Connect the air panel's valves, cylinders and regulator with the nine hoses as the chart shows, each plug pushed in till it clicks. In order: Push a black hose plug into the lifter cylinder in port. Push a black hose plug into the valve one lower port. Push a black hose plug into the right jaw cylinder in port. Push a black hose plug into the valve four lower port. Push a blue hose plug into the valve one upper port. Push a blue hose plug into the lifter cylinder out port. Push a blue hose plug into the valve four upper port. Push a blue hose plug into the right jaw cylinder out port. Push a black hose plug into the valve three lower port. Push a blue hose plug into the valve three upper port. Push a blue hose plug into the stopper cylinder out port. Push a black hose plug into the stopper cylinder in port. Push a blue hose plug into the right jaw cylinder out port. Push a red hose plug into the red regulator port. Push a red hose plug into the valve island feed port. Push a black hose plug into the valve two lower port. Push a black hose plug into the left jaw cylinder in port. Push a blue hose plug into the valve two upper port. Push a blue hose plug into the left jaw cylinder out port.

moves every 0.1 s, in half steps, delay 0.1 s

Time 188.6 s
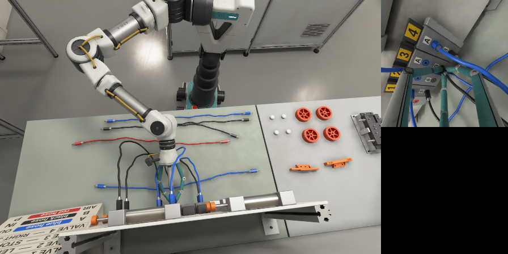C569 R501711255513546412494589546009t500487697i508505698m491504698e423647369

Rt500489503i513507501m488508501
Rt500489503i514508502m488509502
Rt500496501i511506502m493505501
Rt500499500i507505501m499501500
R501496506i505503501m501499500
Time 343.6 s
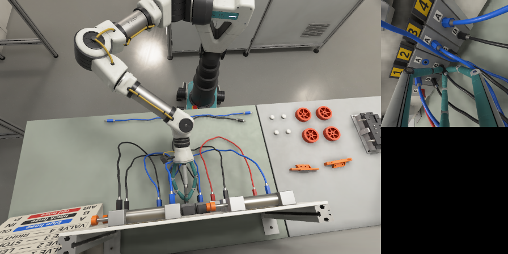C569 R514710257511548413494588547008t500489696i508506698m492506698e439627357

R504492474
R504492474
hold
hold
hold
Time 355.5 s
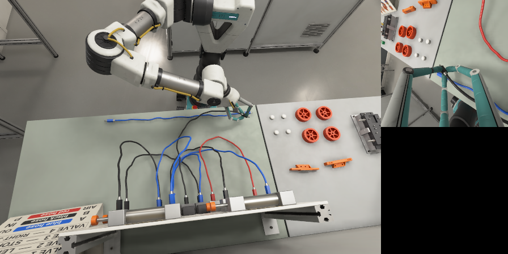C569 R577711348561579491422561511009t500487696i508505698m491505698e450622351

Ri460480476m541481476
Rt500524490i459479475m542480475
R500494500500502500500t500525490i457479474m543480474
R495480491498508498500t500526489i456478473m544479473
R487460478497518495500t500527489i455477472m546479472
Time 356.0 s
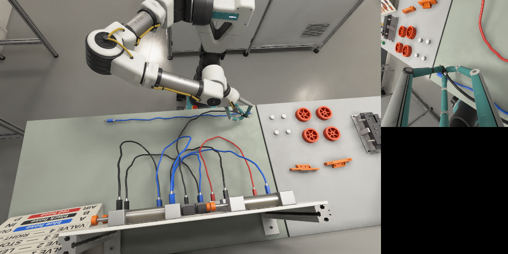C569 R577710348561579490422562512008t500488696i508505698m492505698e450622352

R475434462495528491500t500527488i454477470m547478470
R467414449494536489500t500528488i453476469m548477469e449454547
R462400442494542489500e448448553
R461396438494544489500e452448553
R461394438494546487500e454454554
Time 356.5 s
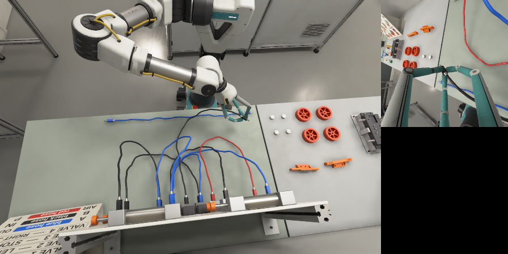C569 R570694337562574473432568527008t500488696i508505698m492505698e441613360

R461394436492546487500i452476468m549477468e460458551
R463394436492546487500e467458548
R463396434492546489500e475458543
R466394432492546489500e482460538
R466396430492546489500e491460533
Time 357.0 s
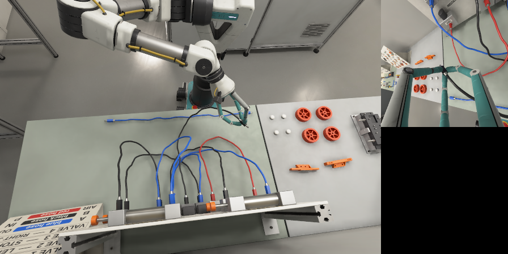C569 R561673321556566450449575543008t500488696i508505698m492506698e436604369

R469400425492546489500e500462524
R468406416491546491500t500527489i451477468m549478468e508464517
R465416410489544492500e512468512
R460428405487544492500e513474508
R456442404485544492500e518480501
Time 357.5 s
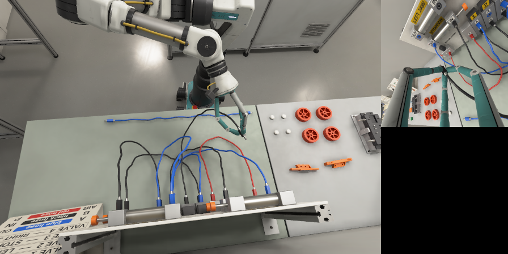C569 R553655303542559431469581551008t500489696i508506698m492506698e438597372

R454454404483546493500t500526489i451476467m550477467e523482493
R455466406482546495500e533484485
R462478405482544495500e540490476
R471492395486538496500e548500465
R482508392488530496500t500525490i450477467e547512458
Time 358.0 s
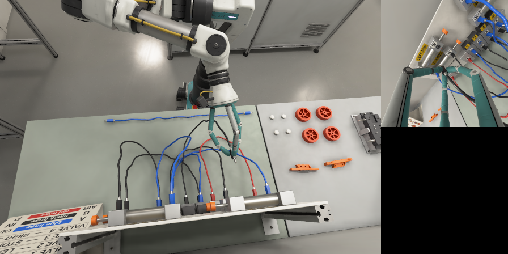C569 R543648282521550416488587548008t500488696i508506698m492506698e445594369

R494516406
R500518431496510499500
R504510462m551478466
hold
hold
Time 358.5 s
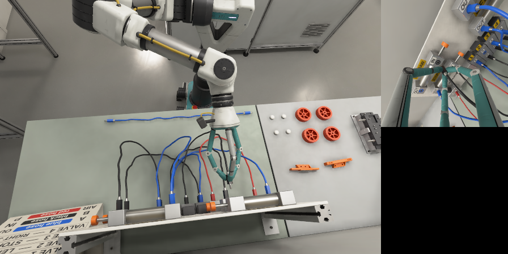C569 R542651268514547413493588547008t500488696i508506698m492506698e450597363

hold
Rt500524491
hold
hold
hold
R504496503
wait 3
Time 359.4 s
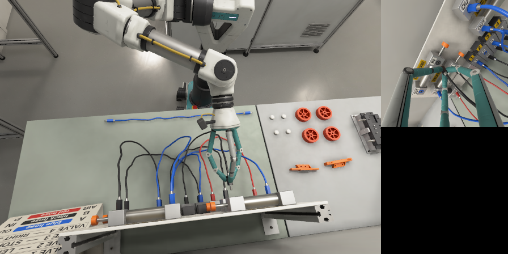C569 R542651268514547413493588546008t500488696i507506698m492506698e451597363

Rt500523491i449477466
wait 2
R504498501
R507496497502502502500
R507496493t500522492m552479465
R510496489
R508496487
R506498487502500500500
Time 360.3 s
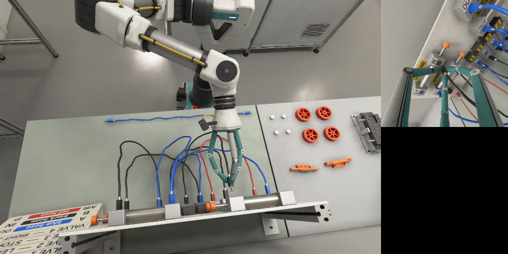C569 R542650266513548413493588547008t500488696i508505698m492506698e452596362

R504498486
R504498486
R504496486
R504496486
R504496486
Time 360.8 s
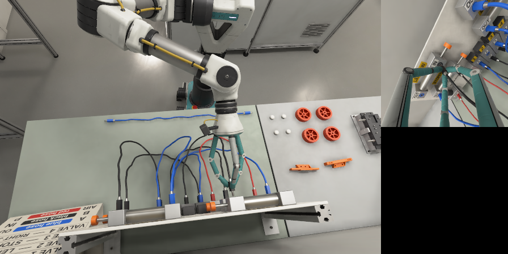C569 R543651263513549414493587548008t500488696i508505698m492506698e453597361

R506496489t500522492i449478466m551479466
R506496487
R507496483i450479467m550479467e509500495
R505496481
R507496479
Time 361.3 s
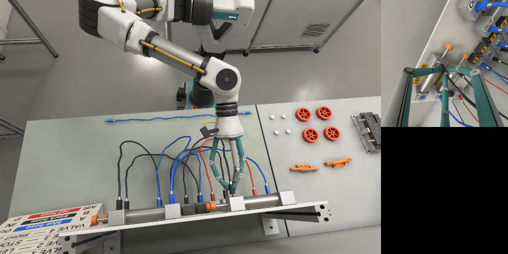C569 R543650261513549414493587548008t500489696i508506698m493507697e455597360

R505494479t500519493i449478467m549478468
R506496475
R506496473t500528486i455471470m543471471
hold
hold
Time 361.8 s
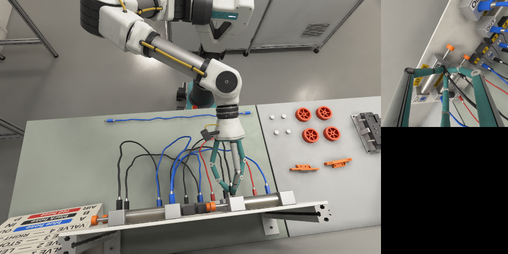C569 R543650260513549414492587549008t500492694i508509698m492509698e456598359

hold
hold
R503498492
R502500498
R501500504
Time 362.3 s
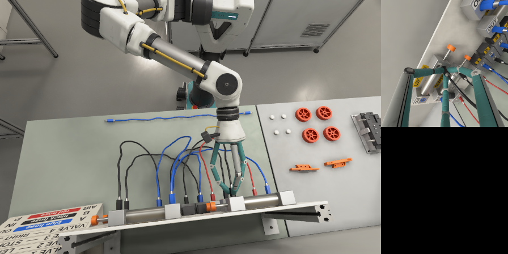C569 R544650259513549414492587549008t500492694i508508698m492509698e456598359

R501500510
hold
Ri455473471m544473472
hold
hold
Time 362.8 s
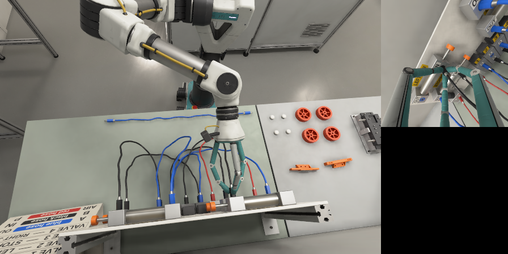C569 R543651260513549414493587548008t500490695i508506698m492506698e455598360

Rt500515494i476486488m524486488
Rt500501500i500500501m501500500
Rt500499500i501500500m499500500
Rt500499500i501501500m499501500
Rt500499499i501501499m499500499
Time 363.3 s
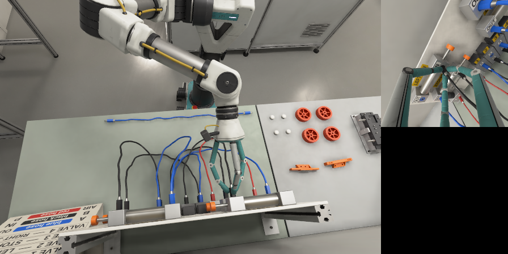C569 R543651260513548414493587548013t500487695i510508699m489508699e455598360

Rt500498499i501501499m499501499
Rt500491502i508504500m492504500
Rt500490504i509504501m492504501
hold
Rt500498502
R502494514m499500500
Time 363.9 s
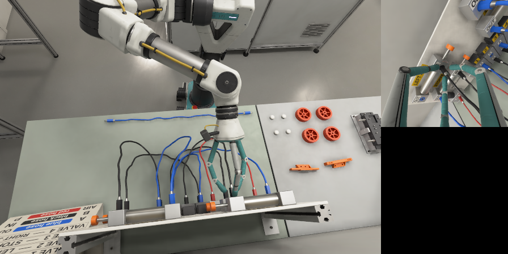C569 R543651260513548414493587548032t500478698i519512699m481512699e455598360

R499488536t500499501i501500500
R493472564500502500500e477476529
R483448588502504500500
R465444600506512499500
R437460598514522498500
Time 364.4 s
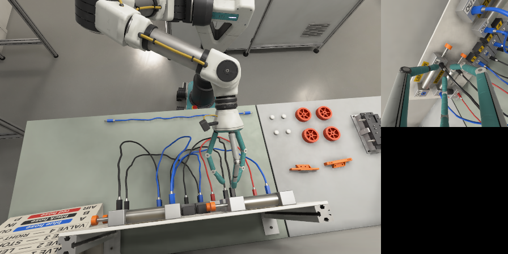C569 R541646270512549413493587548034t500477699i520512699m480512699e450593366

R414488588522534499500e461476547
R399510578527540498500e464484541
R394522571529542498500e464490537
R393528567529544498500
R392532563529544496500
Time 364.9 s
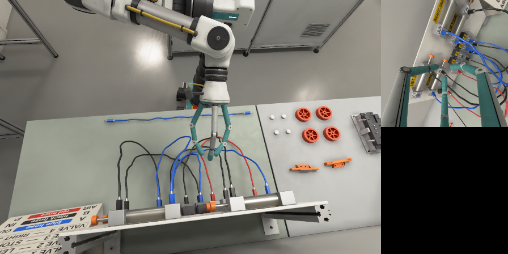C569 R522646287494561421507579560034t500477699i520512699m480512699e443589375

R392536563527546496500
R392540563527546496500
R390542562525546496500e455518528
R390546560523546493500e453522529
R390554558521546493500e449528531
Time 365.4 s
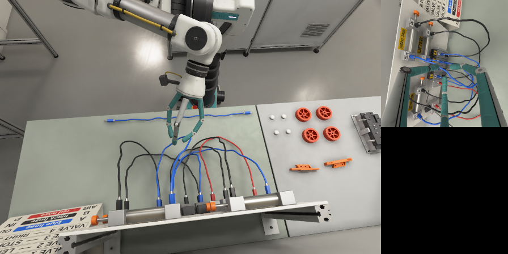C569 R498655300475574438530567568034t500477699i520512699m480512699e434592380

R390560558522546491500e443540530
R390564558520546489500e438548533
R392566559520546485500e433554541
R394566559519546483500
R398564558517544482500
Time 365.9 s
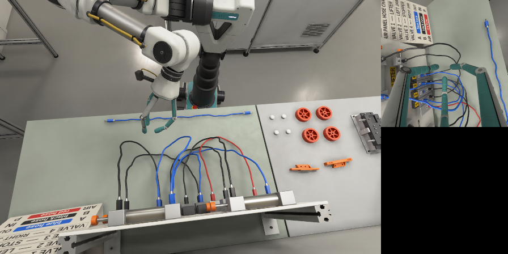C569 R475668313465584458556554563034t500477699i520512699m480512699e422601387

R400562558517544482500
R403562556515546480500
R405560557513546480500
R405560557511546479500
R407558557511546479500e446574577
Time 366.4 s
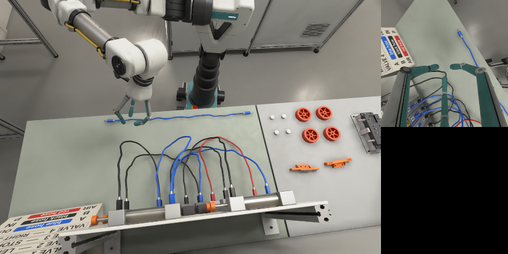C569 R455681325468592478580539546034t500477699i520512699m480512699e409615399

R407560557511546479500e452574580
R409560557509546479500
R411570554509544479500
R413582552509540481500
R429586542506532485500
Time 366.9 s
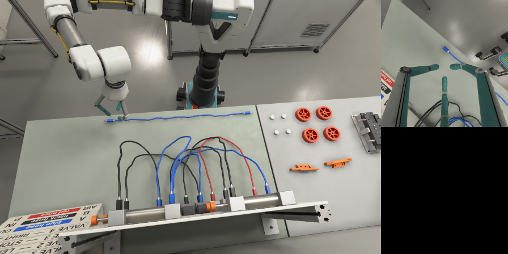C569 R437695337478597493595523520034t500477699i520512699m480512699e400631415

R455578528505520491500
R480558515
R493532505500504500500
hold
hold
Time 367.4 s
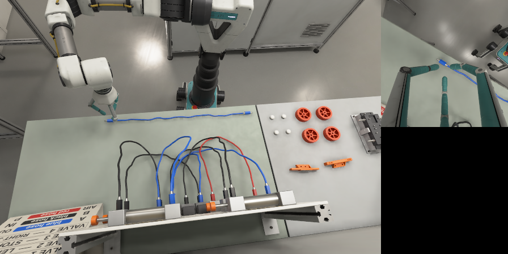C569 R429708342483599499598517510034t500477699i520512699m480512699e399637421

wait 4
R502496500
hold
hold
R500510500t500504500i496498500m503498500
R496526499
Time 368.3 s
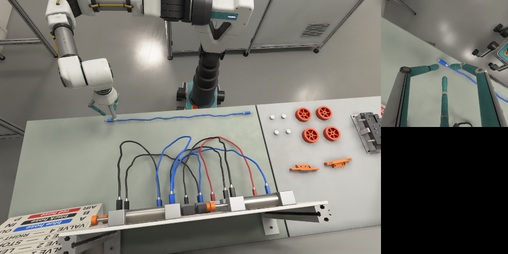C569 R429709341483599498598517510032t500478699i519511699m481512699e399637421

R492544501t500503499i496497499m503498499
R490554501500502500500t500514495i482489493m517490494
R494554501t500502499i497498499m502498499
R498548502t500509498i489494497m511493497
R502536502t500493503i510506504m491505504
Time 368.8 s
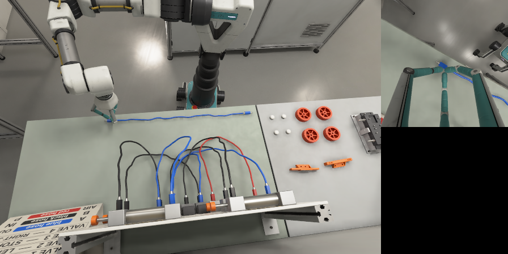C569 R427719341483599499598517509009t500487697i508504696m491505696e399639421

R502524502
R504516503
R502512500t500498501
R500508502
R496508501
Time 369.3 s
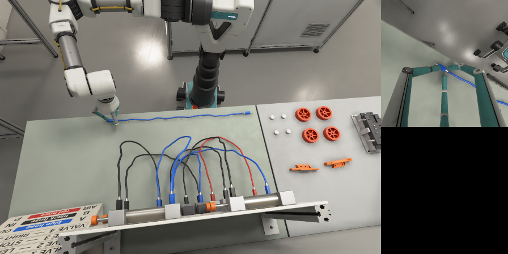C569 R427722341483598498598517509024t500482699i516509699m484509699e399639420

R494510501t500499501
R492510501502500500500
R492510501501500504500
R492512501501500508500t500496502
R496514501500500514500
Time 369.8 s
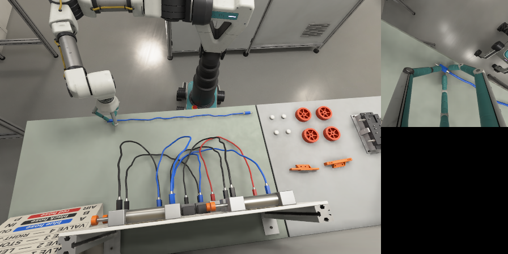C569 R426722341480598498598520509022t500486698i516509699m484509699e399639420

R498514502500500516500t500493502
R500514502498500514500t500492503
hold
hold
Rt500498501
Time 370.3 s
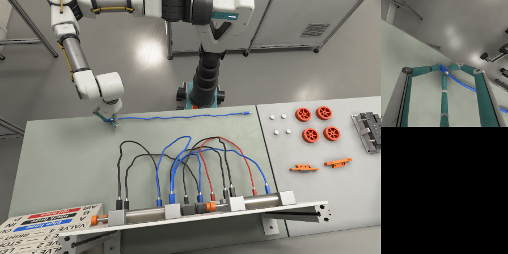C569 R425723341472596497596528508026t500480700i516509699m484509699e399638417

hold
hold
R502508502501500510500t500499501i499500500m501500500
R504510503499500522500t500501500i496498500m504498500
R506512503499500532500e509492453
R506514503497500536500i496498500m504497500e512496447
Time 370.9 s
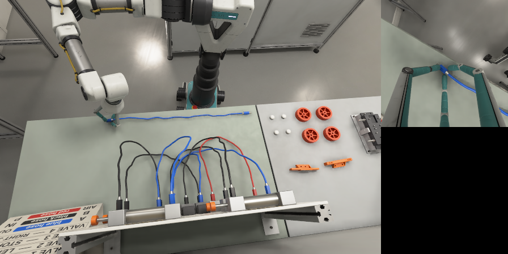C569 R425724341463593497593537508020t500481699i513508699m487508699e400637413

R506514503497500536500i496498500m504498500
R506516503497500536500i497498500m504498500
R504516503497500534500i501502501m500501501
R504516503498500528500t500516495i484493494m516493494
R499514504499500520500t500532487i467484483m533484483
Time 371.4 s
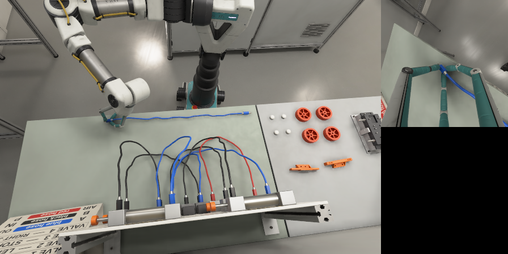C569 R425724341442581494581558507014t500481700i510503698m491502698e404634400

Rt500542480i454477472m545477471
Rt500540481
R499506504t500537483
R499502504m544477472
R500496502
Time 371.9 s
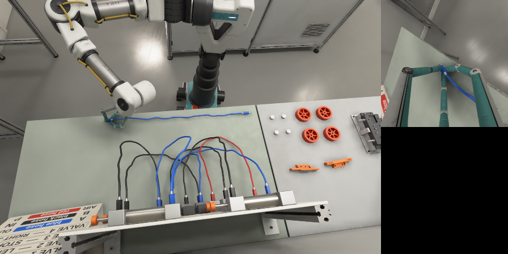C569 R425724341438578494578562507009t500484697i509503697m492502698e405634397

R500484502
R502472502
R502454502t500534485i455476471m545476470
R502440502t500529488i454474469m546474468
R502434502
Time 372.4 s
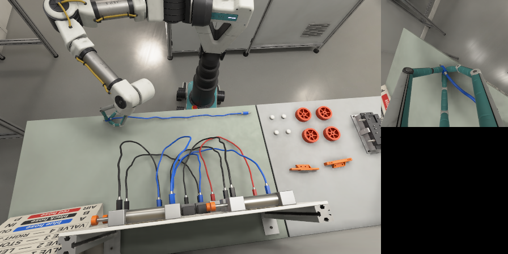C569 R424719341439579494578562507008t500489695i508505698m492504698e405633399

R502436502
R504454503m547475468
hold
R504488503
Rt500529488i453475469m547476468
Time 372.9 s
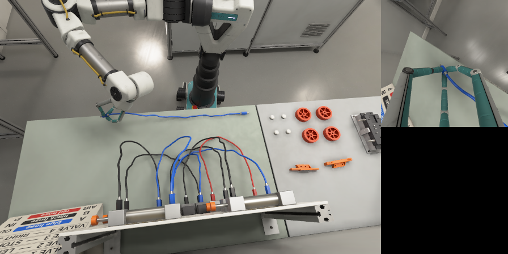C569 R424711341439579494579561507008t500488695i509505698m492504698e404632402

hold
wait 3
Rt500528489i452476468m548476467
hold
R502496500500498500500
R503486496500492498500
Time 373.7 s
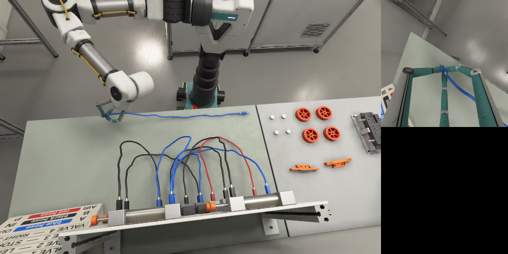C569 R424711341439579494578562507008t500488696i508505698m492504698e404632402

R505474491503484494500
R507458483503470492500
R507448477506460489500t500528490i451476468m549477467
R508440473506454489500
R510436473506452487500
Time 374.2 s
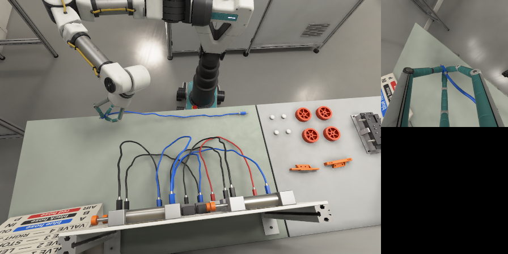C569 R426704337445582485579557525008t500488696i508505698m492505698e402632408

R514436472506452487500e484506554
R518434472504450488500e489504547
R526434476504450488500
R537436479504450488500
R553438484503450490500
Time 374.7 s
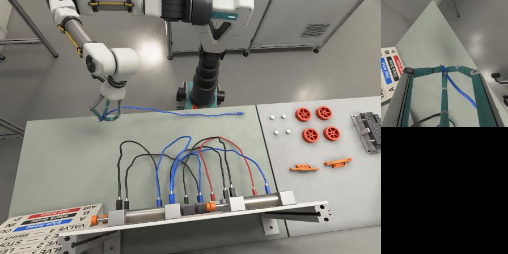C569 R430692330460587472570549552008t500488697i508505698m492505698e400632416

R570438488503450490500t500527489i451477467m550478466
R596440496503450492500
R615444503503452494500
R630450511503456496500e515456466
R637456514500460498500t500526490i451477468
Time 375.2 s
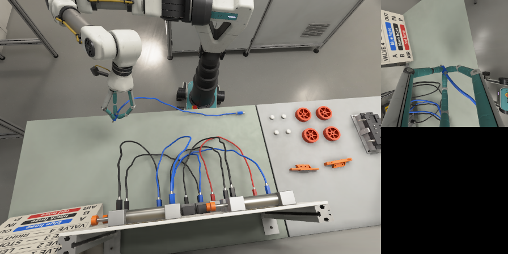C569 R450681328475590463551544574008t500488696i508506698m493505698e402627412

R643462517500462500500
R645468518498464500500
R646470514496464501500e542440435
R646474510494466501500e548438432
R647476504490466501500t500525491i450478467e557438430
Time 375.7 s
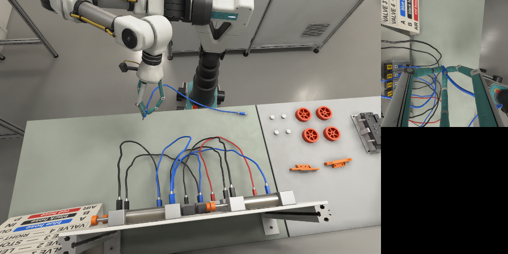C569 R478674330484589456530546583008t500488697i508505698m493505698e410613399

R648482498488466502500e564442425
R647488491484466502500e570448423
R644494483480468501500e578450425
R640500468475468502500
R633504451471468502500
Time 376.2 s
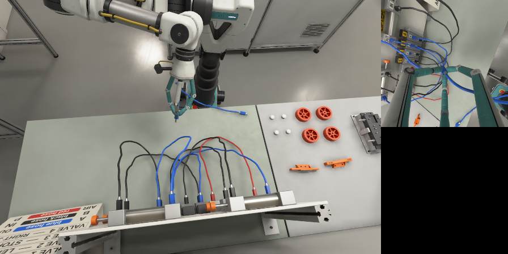C569 R508672326494583444510556582008t500488697i508506698m493505698e426601382

R618512429465470501500
R598520409460472500500e554504439
R573528392456476497500e538524447
R552532380456478497500t500524491m550478465e523538455
R537538372458482496500e513554455
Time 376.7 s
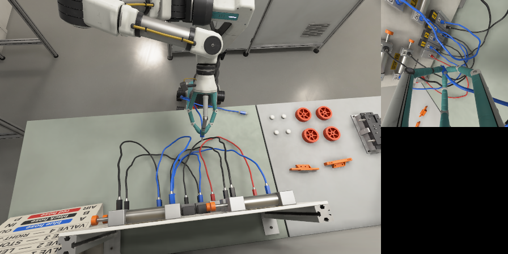C569 R527675307505565424496576565008t500488697i508506698m493505698e440601368

R526544368460486496500e508560457
R512548366464490497500
R493554372470492498500
R456554386478496499500t500523491i449478466e467568493
R421556405484498498500t500534484i455473471m545473470e441566517
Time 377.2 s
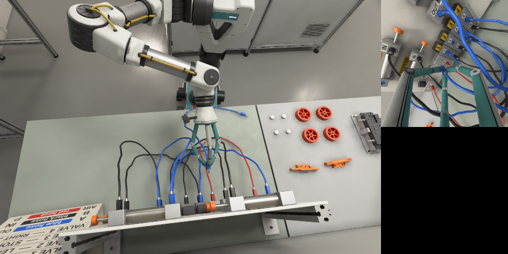C569 R530684280513547413494588547008t500488697i508506698m493505698e441613360

R398558422e432554532
R397562434
R427558445
R460550456
R488532474
